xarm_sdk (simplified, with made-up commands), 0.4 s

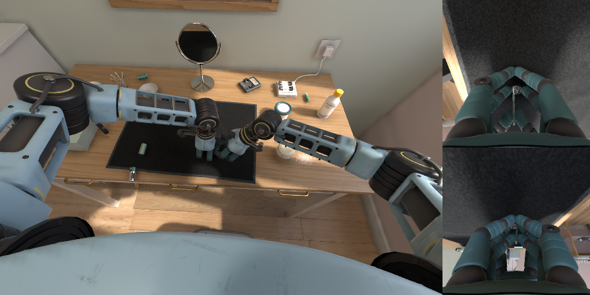R 431 37 38, 0 58 -82, -100 0 0, 0, tips 19 -7 131, 19 6 130, -19 8 131, -19 -8 131. L 435 97 20, 1 8 -100, 100 0 1, 0, tips 19 4 132, 19 -8 133, -19 -16 131, -19 17 131. Base. Head 6 60. Camera 120 7 618, 49 5 -87, 10 -100 0
right.set_servo_cartesian([431.4, 37.4, 38.4, -179.9, 35.1, -90.0])
right.set_gripper_position(0)
right.move_thumb(18.6, -7.3, 130.5)
right.move_index(18.6, 5.8, 130.2)
right.move_middle(-18.6, 7.7, 130.7)
right.move_ring(-18.6, -7.7, 130.8)
left.set_servo_cartesian([434.7, 96.6, 20.1, 179.3, -4.5, 90.2])
left.set_gripper_position(0)
left.move_thumb(18.6, 3.8, 132.1)
left.move_index(18.6, -7.6, 132.6)
left.move_middle(-18.6, -15.8, 130.9)
left.move_ring(-18.6, 16.7, 131.1)
base.move(0.0, 0.0, 0.0)
head.move(5.6, 60.2)

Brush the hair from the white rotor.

right.set_servo_cartesian([431.7, 30.2, 37.9, -179.8, 35.1, -89.9])
right.move_thumb(18.6, -5.3, 129.8)
right.move_index(18.6, 2.6, 128.8)
right.move_middle(-18.6, 3.1, 129.4)
right.move_ring(-18.6, -3.1, 129.4)
left.set_servo_cartesian([434.7, 96.4, 20.2, 179.3, -4.5, 90.2])
left.move_thumb(18.6, -3.3, 128.8)
left.move_index(18.6, 3.4, 127.7)
left.move_middle(-18.6, -8.2, 128.4)
left.move_ring(-18.6, 9.6, 128.5)
